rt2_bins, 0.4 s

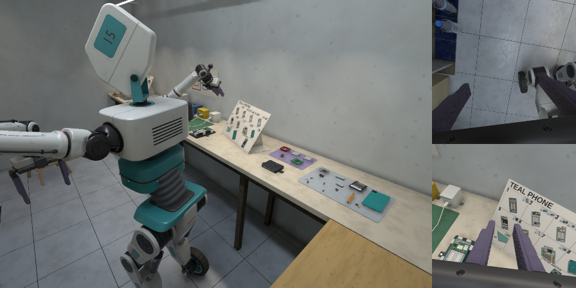R 110 -714 1150, -8 -76 -64, -99 11 0, 34. L 288 328 914, 0 0 -100, 0 -100 0, 128. Base. Camera -617 567 1446, 46 -78 -42, -86 -51 2

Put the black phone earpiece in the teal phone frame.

0 121 127 133 129 127 130 187 128 128 128 128 128 128 0 128 128 128
